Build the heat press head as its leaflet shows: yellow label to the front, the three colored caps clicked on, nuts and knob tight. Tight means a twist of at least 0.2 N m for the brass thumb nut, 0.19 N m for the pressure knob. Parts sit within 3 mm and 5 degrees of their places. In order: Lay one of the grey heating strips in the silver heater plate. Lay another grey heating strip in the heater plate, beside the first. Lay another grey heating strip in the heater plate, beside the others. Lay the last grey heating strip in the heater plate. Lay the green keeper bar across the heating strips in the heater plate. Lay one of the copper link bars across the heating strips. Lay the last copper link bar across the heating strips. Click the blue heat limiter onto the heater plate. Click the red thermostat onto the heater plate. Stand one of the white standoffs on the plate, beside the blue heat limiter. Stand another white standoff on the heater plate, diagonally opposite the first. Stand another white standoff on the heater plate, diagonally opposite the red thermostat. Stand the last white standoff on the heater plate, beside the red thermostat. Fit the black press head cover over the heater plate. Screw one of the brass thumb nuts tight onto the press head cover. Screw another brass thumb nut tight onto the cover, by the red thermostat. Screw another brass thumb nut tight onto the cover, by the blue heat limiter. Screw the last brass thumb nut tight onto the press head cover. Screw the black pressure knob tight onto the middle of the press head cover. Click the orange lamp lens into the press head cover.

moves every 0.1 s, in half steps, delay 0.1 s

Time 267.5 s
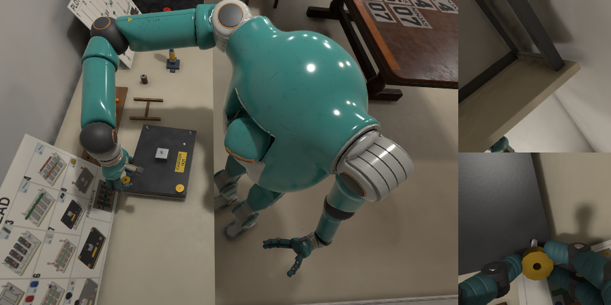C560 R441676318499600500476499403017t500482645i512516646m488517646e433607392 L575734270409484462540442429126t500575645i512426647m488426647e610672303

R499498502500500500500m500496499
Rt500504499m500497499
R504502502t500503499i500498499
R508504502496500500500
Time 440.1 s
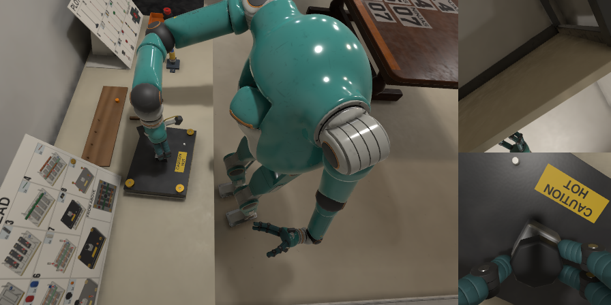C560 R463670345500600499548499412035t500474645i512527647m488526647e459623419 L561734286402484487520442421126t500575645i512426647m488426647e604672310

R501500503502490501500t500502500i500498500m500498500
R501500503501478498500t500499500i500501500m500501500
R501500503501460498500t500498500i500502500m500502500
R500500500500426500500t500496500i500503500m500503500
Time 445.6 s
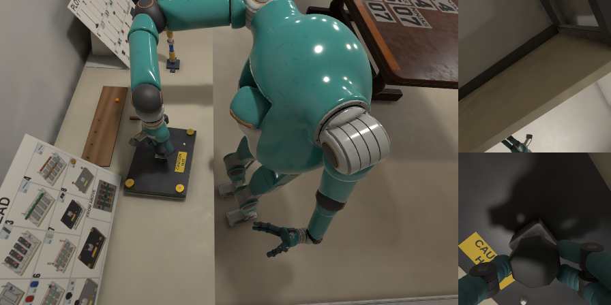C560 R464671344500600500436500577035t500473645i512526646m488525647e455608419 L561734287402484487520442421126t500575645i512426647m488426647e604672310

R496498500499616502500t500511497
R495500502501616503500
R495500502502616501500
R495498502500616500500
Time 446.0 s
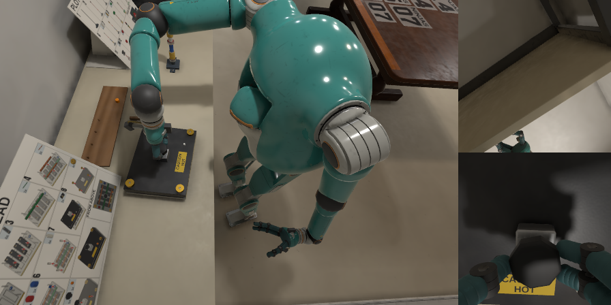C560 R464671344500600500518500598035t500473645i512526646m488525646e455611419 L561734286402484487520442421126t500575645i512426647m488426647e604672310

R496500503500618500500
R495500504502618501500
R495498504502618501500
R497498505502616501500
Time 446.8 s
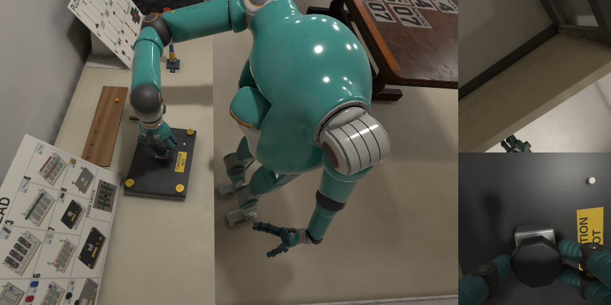C560 R463671344500600500597500476035t500474645i512526647m488526646e457618419 L561734286402484487520442421126t500575645i512426647m488426647e604672310

R500498504500602500500
R501500503502584501500
R501498503502550501500
R501498503500518500500
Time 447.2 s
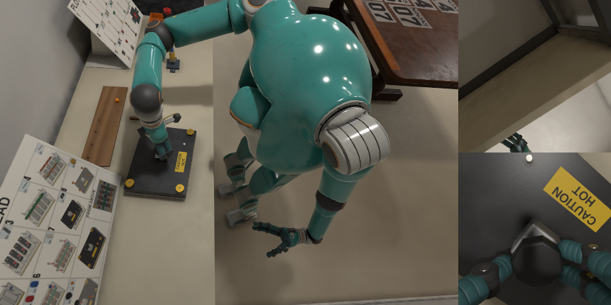C560 R463671345500600500555500416035t500474645i512527647m488526646e459623419 L561734286402484487520442421126t500575645i512426647m488426647e604672310

hold
hold
R501498503500496500500t500505499i500495499m500496499
R501498503500490500500t500499500i500499500m500499500
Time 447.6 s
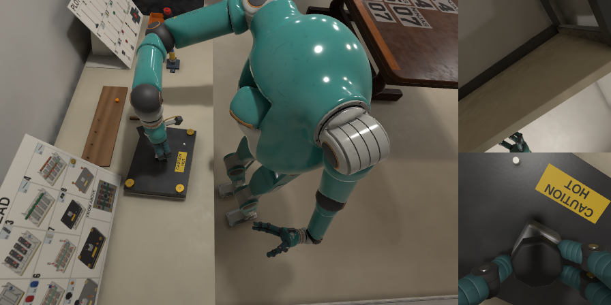C560 R463671345500600500548500412035t500474645i512527647m488526646e459623419 L561734286402484487520442421126t500575645i512426647m488426647e604672310

R501498503500478500500t500498500i500501500m500501500
R502500501500460500500t500497500i500502500m500503500
R500500500500430500500t500496500i500503500m500504500
R500500500500402500500t500496500i500504500
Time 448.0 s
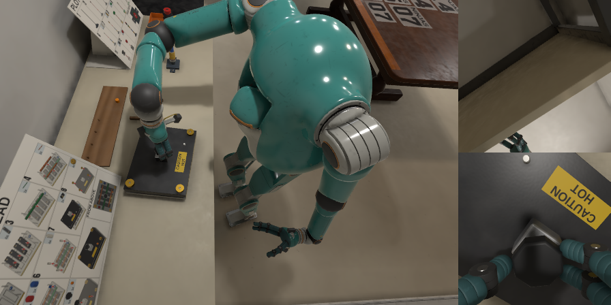C560 R463671345500600500561500421039t500472645i512529647m488528647e459622419 L561734286402484487520442421126t500575645i512426647m488426647e604672310

R498500499500392500500i500503500
R501500498501390498500t500498500
R501498498500390500500t500498500
R501500498500392500500
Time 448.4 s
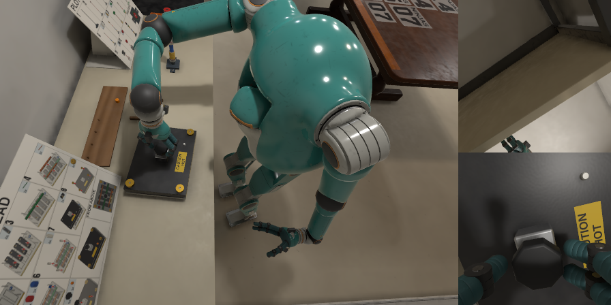C560 R463671345500600500599500486046t500469645i512532647m488531647e457618419 L561734287402484487520442421126t500575645i512426647m488426647e604672310

R500500500500390500500
R500500500500392500500
R500500500500392500500
R501500498501390498500
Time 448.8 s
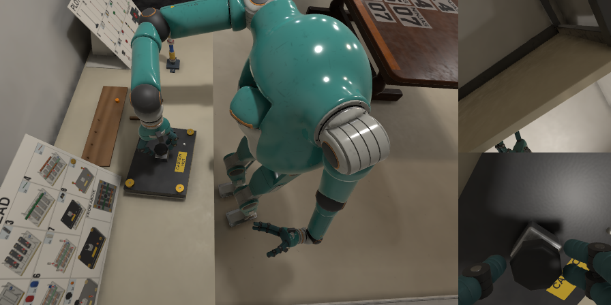C560 R463671345500600500578500562047t500467645i512532647m488531647e456613419 L561734287402484487520442421126t500575645i512426647m488426647e604672310

R500500500500390500500
R500500500498392499500
R502500501499390497500
R500498500500390500500
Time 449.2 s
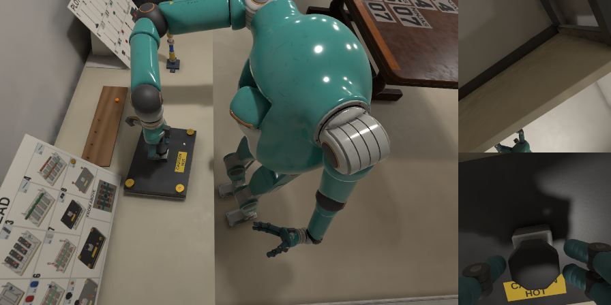C560 R464671345500600500508500600047t500467645i512532647m488531647e455610419 L561734286402484487520442421126t500575645i512426647m488426647e604672310

R500500500500392500500
R502500501500392500500
R500500500500390500500
R500500500500392500500
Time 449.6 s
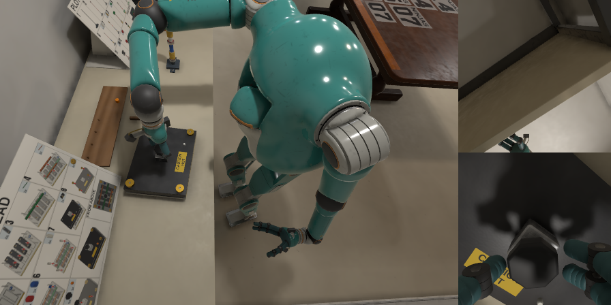C560 R464671345500600500433500574047t500467645i512532647m488531647e454607419 L561734286402484487520442421126t500575645i512426647m488426647e604672310

R500500500500404500500
R502500501499422497500
R500500500501454498500
hold
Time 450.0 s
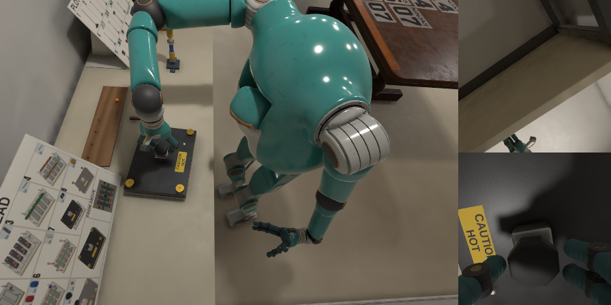C560 R464671345500600500401500512047t500467645i512532647m488531647e454604419 L561734286402484487520442421126t500575645i512426647m488426647e604672310

R500500500
hold
Rt500504501i500495500m500496500
Ri500494500m500495500
Rt500505500m500495500
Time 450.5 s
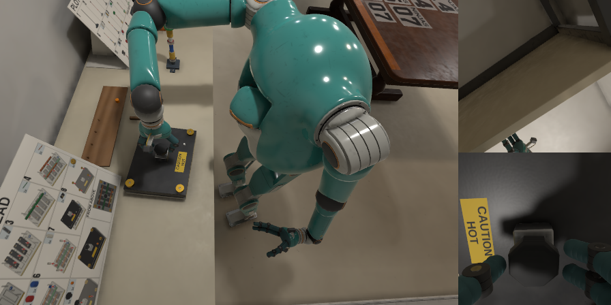C560 R464671345500600501400500505046t500468645i512532647m488531647e454604418 L561734287402484487520442421126t500575645i512426647m488426647e604672310

Rt500506500i500494500m500495500
Rt500504499i500498499m500498499
Rt500513496i500491497m500492497
Rt500523491i500483494m500485495
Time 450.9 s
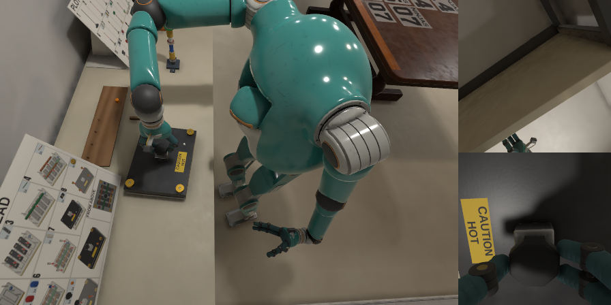C560 R464671345500600501400500505035t500473645i512526646m488524646e454604418 L561734287402484487520442421126t500575645i512426647m488426647e604672310

Rt500527489i500480493m500482494
R498498499500502500500i500481494
R498498499499516502500i500480494m500482495
R500498500499538502500
R499498502500570500500m500483495
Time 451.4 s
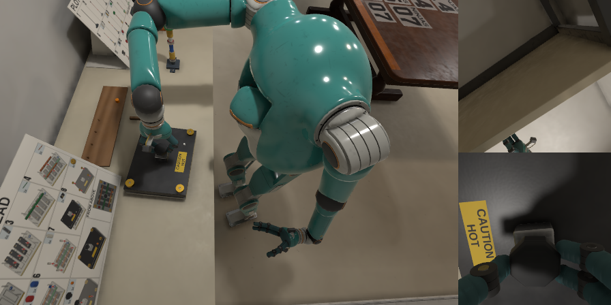C560 R464671345500600500401500514033t500474645i512525646m488524646e454604418 L561734286402484487520442421126t500575645i512426647m488426647e604672310

R499498502500596500500
R501498503500608500500t500525491i500481494
R501500503500610500500
R501500503500612500500t500524491i500482494m500485495
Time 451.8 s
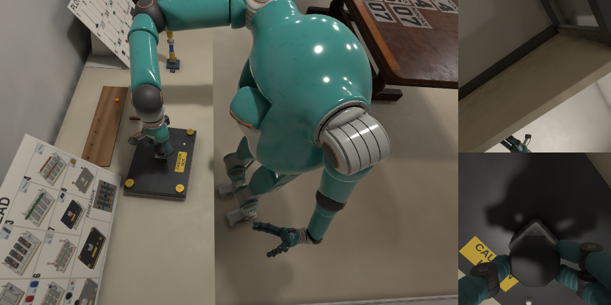C560 R464671345500600500434500575033t500473645i512525646m488523646e454607419 L561734286402484487520442421126t500575645i512426647m488426647e604672310

R503500504500612500500
R503500504502612501500t500523492i500483495
R503500504502610501500
R503500504500610500500
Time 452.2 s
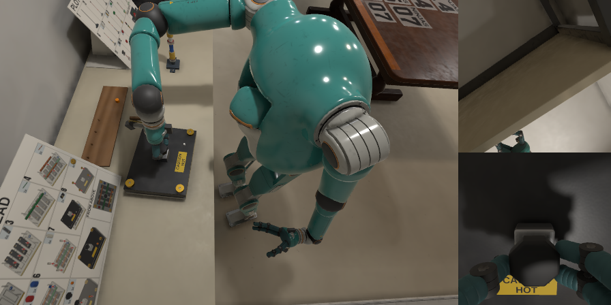C560 R464671344500600500511500599034t500473645i512525646m488523646e455610419 L561734286402484487520442421126t500575645i512426647m488426647e604672310

R504500505500612500500
R505500503503612499500
R505500503503608499500i500485495m500487496
R505500503501596498500
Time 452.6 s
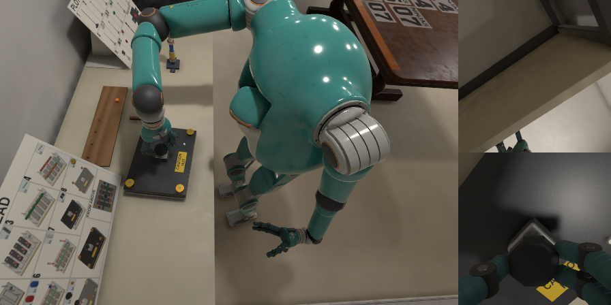C560 R464671344500600500580500559034t500473645i512524646m488523646e456613419 L561734286402484487520442421126t500575645i512426647m488426647e604672310

R505500503500580500500t500523492m500488497
R505500503501548498500
R506500505503518499500t500522492
Ri500485496m500490497
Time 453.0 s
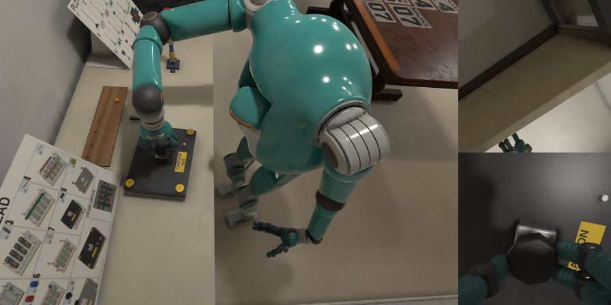C560 R464671344500600499599500517033t500472646i512524646m488521646e457616419 L561734286402484487520442421126t500575645i512426647m488426647e604672310

hold
R505500507501504498500
R505502507501510498500
R505502507501520498500t500521493i500486496m500492498
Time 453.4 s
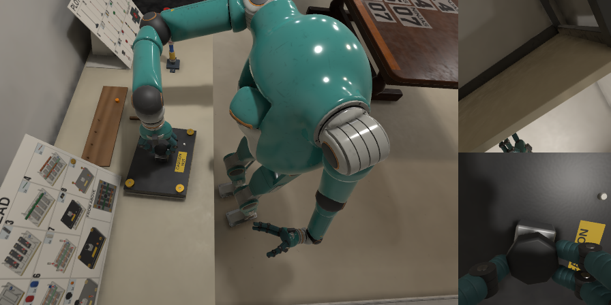C560 R464671343500600499599500514033t500472646i512524646m488521645e457616419 L561734286402484487520442421126t500575645i512426647m488426647e604672310

R505502507502530501500
R505502507502536501500m500493498
R504502509503526499500m500495498
Rt500520493i500487496
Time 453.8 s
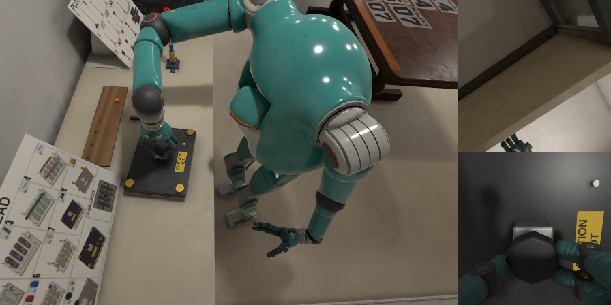C560 R464671343499600499600501495033t500472646i512524646m488521646e457617418 L561734286402484487520442421126t500575645i512426647m488426647e604672310

Rm500493498
hold
Rt500516495i500489497m500494498
Rt500505499i500496500m500498500
Rt500499500i500501500m500501500
R506502505t500498500i500502500m500502500
Rt500498500i500504500m500504500
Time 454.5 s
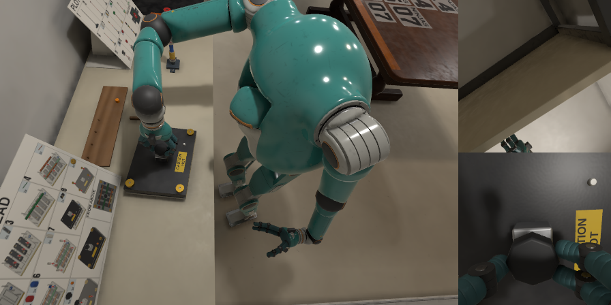C560 R464671344500600500600500494035t500470646i512525647m488522646e457617418 L561734286402484487520442421126t500575645i512426647m488426647e604672310

Rt500497500i500505500m500505500
Rt500495500i500507500m500509501
Rt500495500i500506500m500508501
Rm500507501
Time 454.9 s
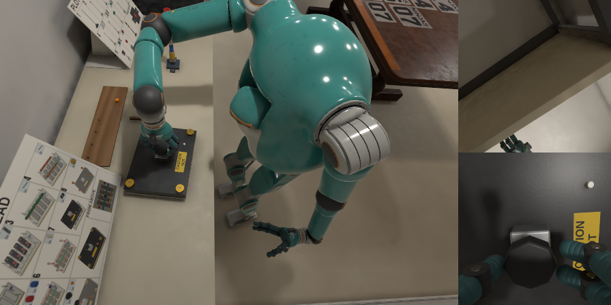C560 R465671344500600500600500493045t500466646i512530647m488527646e457617419 L561734287402484487520442421126t500575645i512426647m488426647e604672310

Rt500500499
Rt500502500
hold
R500496500t500501500
R500486500
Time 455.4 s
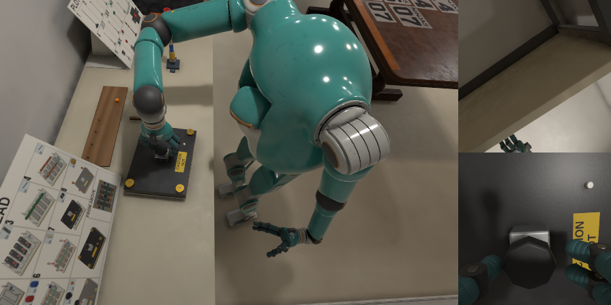C560 R465671344500600500600500493051t500465646i512533647m488534647e457617419 L561734287402484487520442421126t500575645i512426647m488426647e604672310

R499474502
R495472506
R485476515500498500500
R473484531500494500500
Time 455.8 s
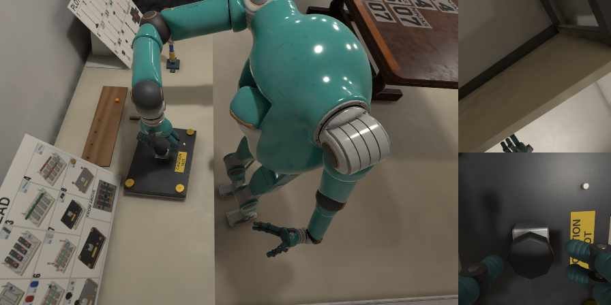C560 R464666345500600500600500494051t500465645i512533647m488534647e456614420 L561734286402484487520442421126t500575645i512426647m488426647e604672310

R460492547500492500500
R447498563500490500500
R438500572500486500500
R436500575500486500500
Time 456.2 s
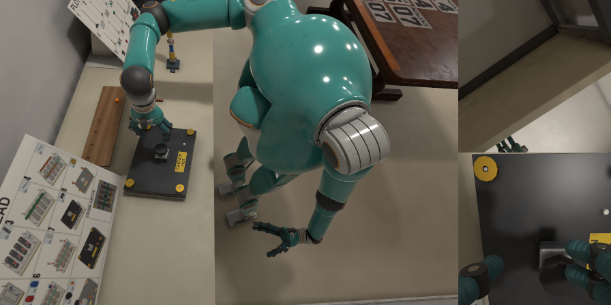C560 R456664354500600500600500499051t500465645i512533647m488534647e456612429 L561734287402484487520442421126t500575645i512426647m488426647e604672310

R434500576500486500500
R434500576500486500500
R434500576500486500500
R435502577500486500500
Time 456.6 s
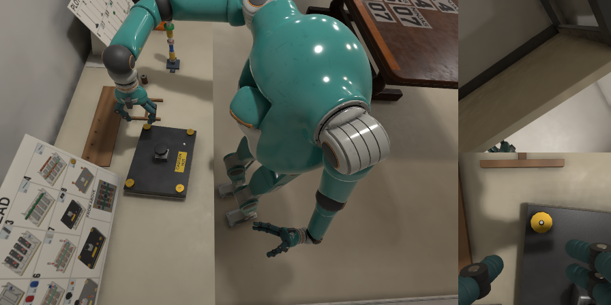C560 R442664371500600500599500510051t500465645i512533647m488534647e457609444 L561734287402484487520442421126t500575645i512426647m488426647e604672310

R435500579500486500500
R433500578500486500500
R434502576500486500500
R434508576500484500500
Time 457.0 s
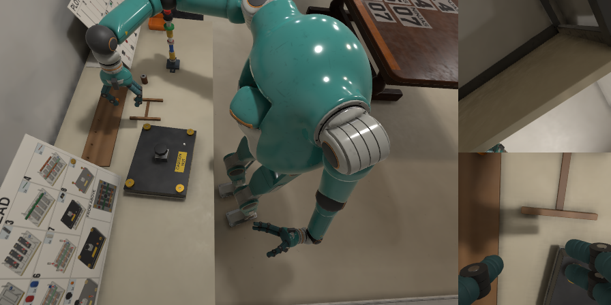C560 R427664387500600500598500521051t500465645i512533647m488534647e460606455 L561734287402484487520442421126t500575645i512426647m488426647e604672310

R435516574500484500500
R442528569502486501500
R447536563501488503500
R460548547499488502500
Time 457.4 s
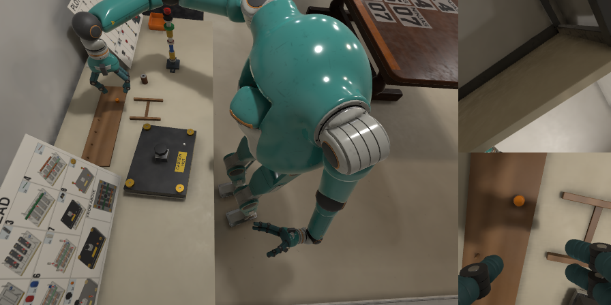C560 R413668403501600500595499531051t500465645i512533647m488534647e462606460 L561734287402484487520442421126t500575645i512426647m488426647e604672310

R473554531499490502500
R487550516502494501500
R495536506502496501500
R500522500
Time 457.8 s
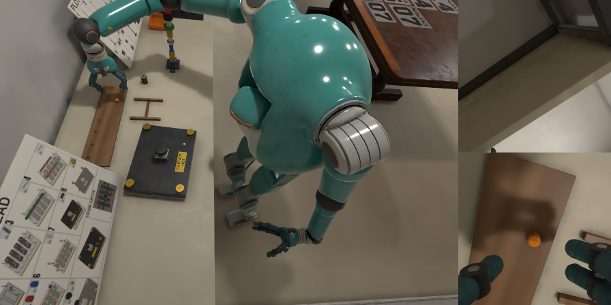C560 R407679411501600500593499538051t500465645i512533647m488534647e463610460 L561734287402484487520442421126t500575645i512426647m488426647e604672310

hold
hold
hold
Rt500508500i500492500m500491500
Rt500512500i500488500m500488500
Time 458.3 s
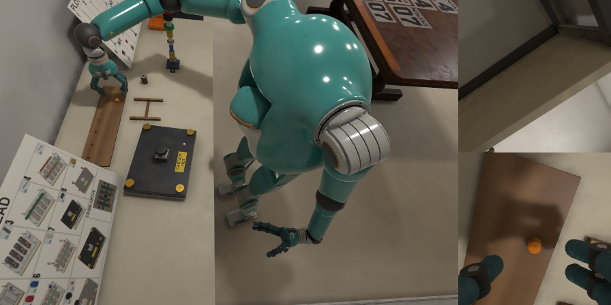C560 R407681411500600500592500539051t500465645i512533647m488534647e463611459 L561734287402484487520442421126t500575645i512426647m488426647e604672310

Rt500512500i500488500m500488500
Rt500503499i500498499m500497499
Rt500512496i500491497m500490497
Rt500502500i500499500m500498500
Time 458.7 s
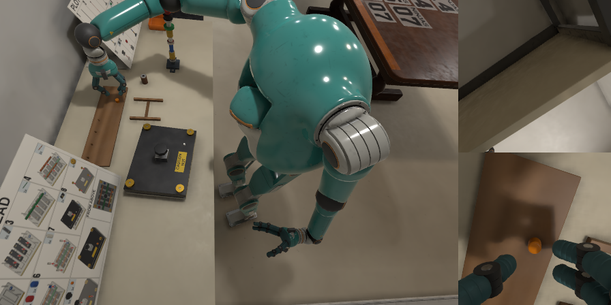C560 R407681411500600500592500539030t500476645i512523646m488523646e463611459 L561734287402484487520442421126t500575645i512426647m488426647e604672310

Rt500512497i500491498m500491498
Rt500498502i500501501m500501501
Rt500504499i500497499m500496499
Rt500510496i500491498m500491497
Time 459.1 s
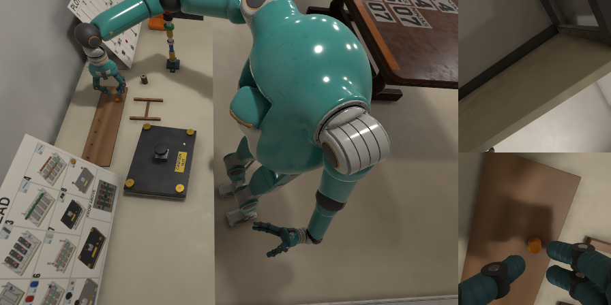C560 R407681411500600500592500539017t500483644i512518645m488517645e463611459 L561734287402484487520442421126t500575645i512426647m488426647e604672310

Rt500497501i500501501m500502501
Ri500503502
hold
hold
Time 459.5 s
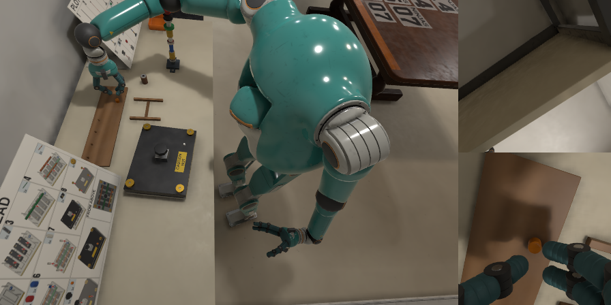C560 R407681411500600500592500539015t500484644i512516646m488516645e463611459 L561734287402484487520442421126t500575645i512426647m488426647e604672310

R498502499
hold
hold
hold
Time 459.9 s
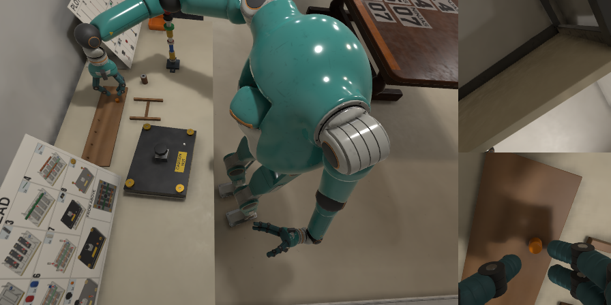C560 R407682411500600500592500539021t500480645i512519647m488519646e463611459 L561734287402484487520442421126t500575645i512426647m488426647e604672310

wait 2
R501510498
R500524496
R498536495
R497540496499498502500
R501536498
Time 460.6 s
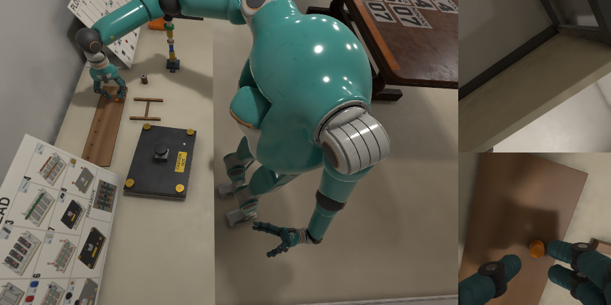C560 R407686410500600500592500539021t500480645i512519647m488519646e463613457 L561734287402484487520442421126t500575645i512426647m488426647e604672310

R500526500
R500514500
hold
hold
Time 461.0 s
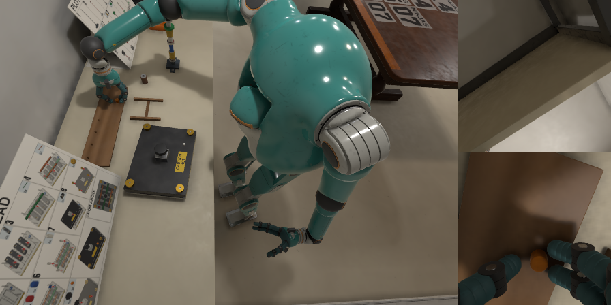C560 R407692410500600500592500540021t500480645i512519646m488519646e463616456 L561734286402484487520442421126t500575645i512426647m488426647e604672310

Rt500504500i500496500m500496500
R500502500
Rt500504500i500496500m500496500
Rt500504500i500495500m500496500
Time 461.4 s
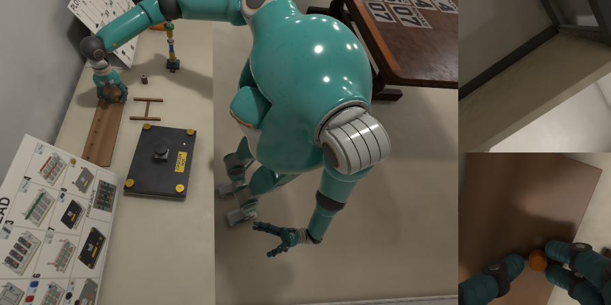C560 R407692410500600500592500540016t500483645i512516646m488516646e463616456 L562734287402484487520442421126t500575645i512426647m488426647e604672310

Rt500504500m500496500
Rt500504500i500496500m500496500
Rt500504500i500495500m500496500
Rt500504500m500496500
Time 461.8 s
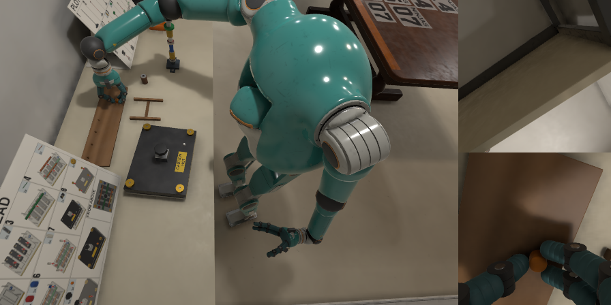C560 R407692410500600500592500540008t500487645i512513646m488512646e463616456 L561734287402484487520442421126t500575645i512426647m488426647e604672310

Rt500499500i500501500m500495500
Rt500502499i500498499m500499499
Rt500505497i500496498m500497498
Rt500509496i500493497m500496497
